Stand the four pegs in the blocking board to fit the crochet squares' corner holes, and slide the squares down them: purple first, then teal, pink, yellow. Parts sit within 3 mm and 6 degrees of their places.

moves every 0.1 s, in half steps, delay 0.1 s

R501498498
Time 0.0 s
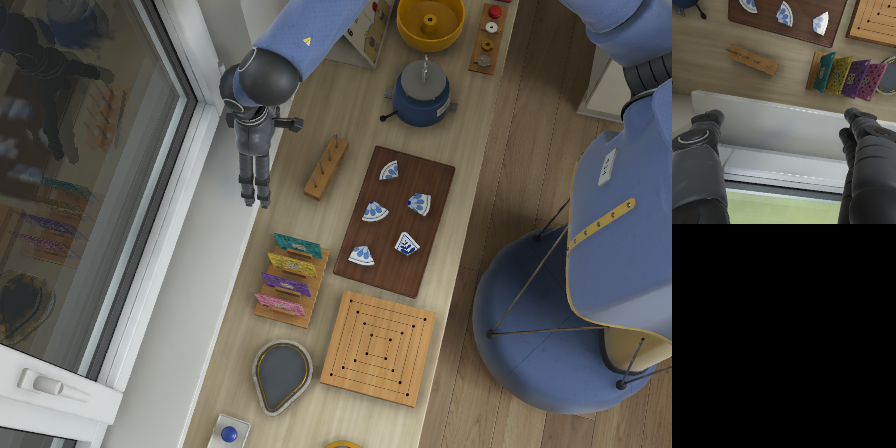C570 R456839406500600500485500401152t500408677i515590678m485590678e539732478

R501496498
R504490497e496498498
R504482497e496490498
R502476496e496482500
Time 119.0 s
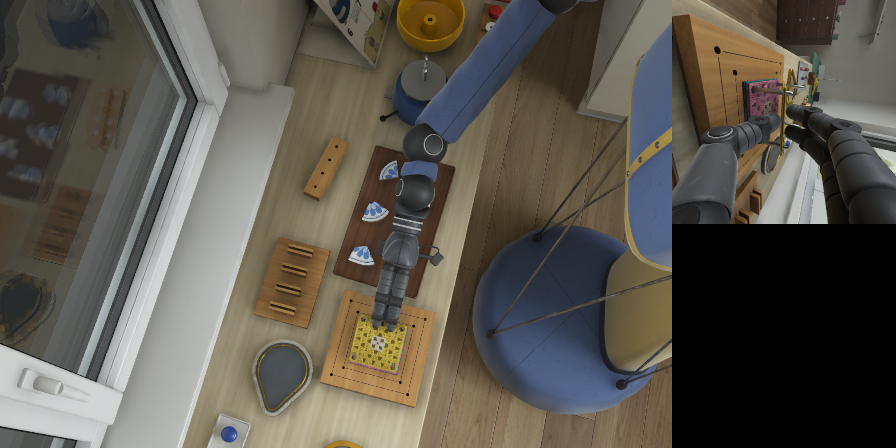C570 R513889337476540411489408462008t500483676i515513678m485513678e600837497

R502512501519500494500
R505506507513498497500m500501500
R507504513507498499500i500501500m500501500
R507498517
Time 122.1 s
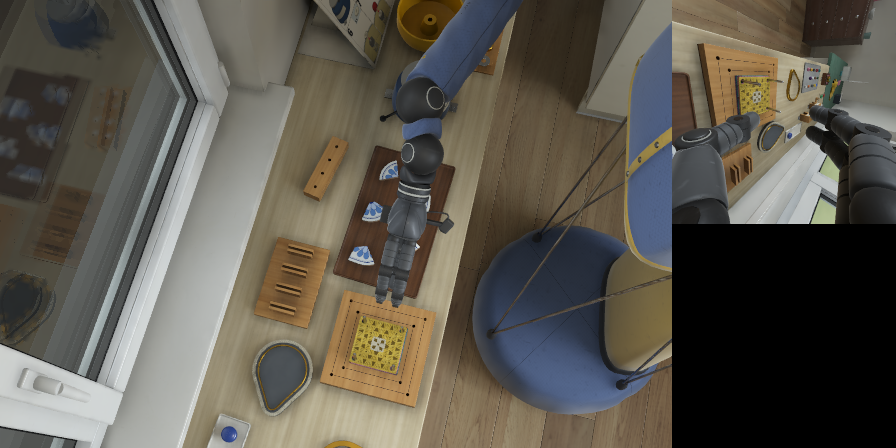C570 R516863347478557421485418445064t500456677i515543678m485542678e590826509

hold
hold
hold
hold
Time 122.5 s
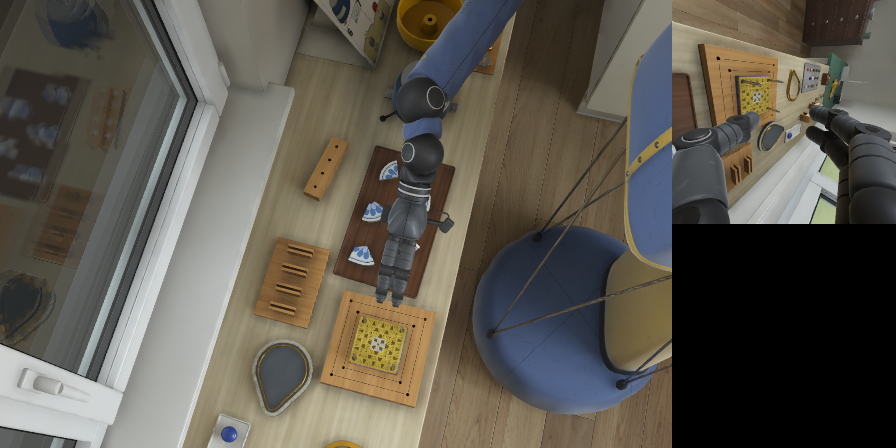C570 R516863347478557421485418445064t500456677i515543678m485542678e590826509

hold
hold
hold
hold
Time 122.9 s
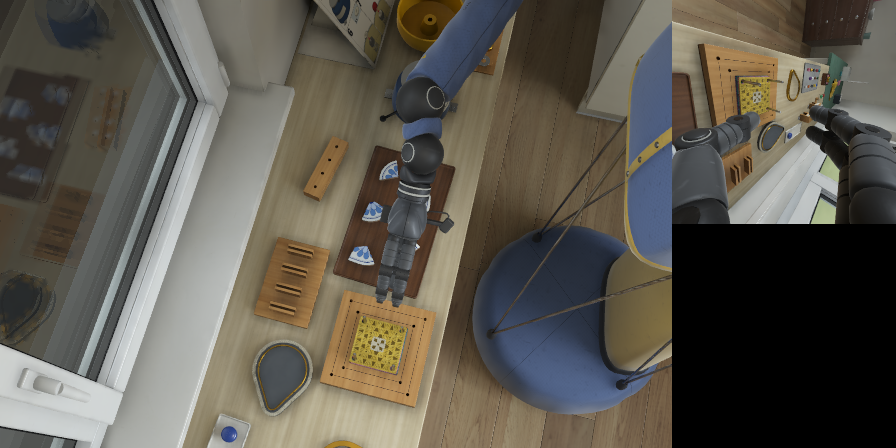C570 R516863347478557421485418445064t500456677i515543678m485542678e590826509

done
